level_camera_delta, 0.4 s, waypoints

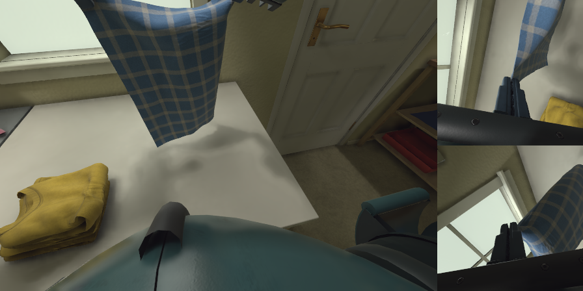R 37 41 401, -38 50 78, -9 82 -57, 2. L -211 40 346, 2 86 52, 23 50 -83, 2. Base. Head -14 49. Camera 1228, 0 75 66, 100 0 0

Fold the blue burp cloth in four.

R499500508500500500498 L498500508500500500498 B500500500 E499500
